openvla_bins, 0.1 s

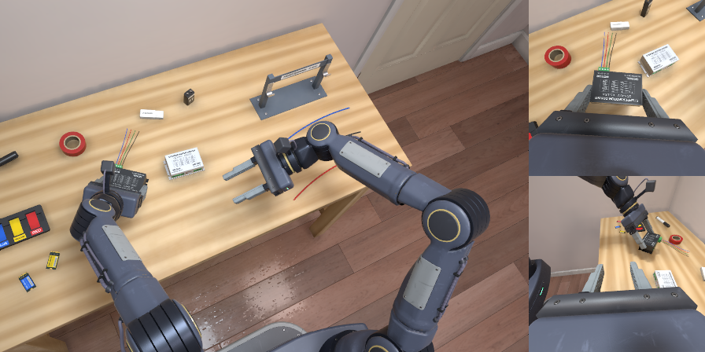R -67 26 1062, -88 45 13, -40 -87 28, 48. L -330 24 1127, -2 -29 96, 97 23 9, 86. Camera 1956, 17 -38 -91

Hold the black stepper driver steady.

112 131 130 134 131 119 87 130 140 124 126 133 141 176
